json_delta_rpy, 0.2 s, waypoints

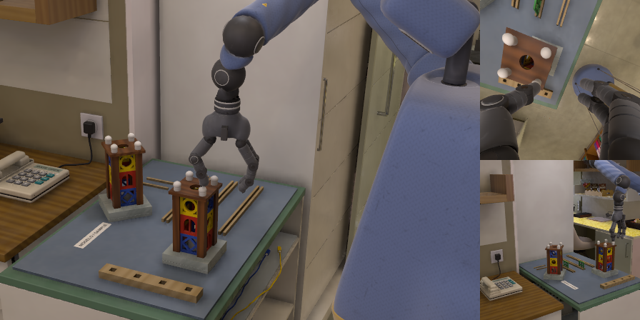R 569 -38 254, 1 1 -100, -86 -52 -1, 71, tips 0 -47 176, 15 46 177, -15 46 177. Base. Camera -287 1128 930, 53 -75 -39, -81 -58 4

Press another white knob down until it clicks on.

{"arm": {"position": {"x": -1.2, "y": 0.2, "z": -14.9}, "rotation": {"roll": 0.0, "pitch": 0.3, "yaw": 0.0}, "thumb": {"thumb_x": 0.0, "thumb_y": -0.2, "thumb_z": 0.2}, "index": {"index_x": 0.0, "index_y": -0.6, "index_z": -0.8}, "middle": {"middle_x": 0.0, "middle_y": -0.1, "middle_z": 0.1}}}
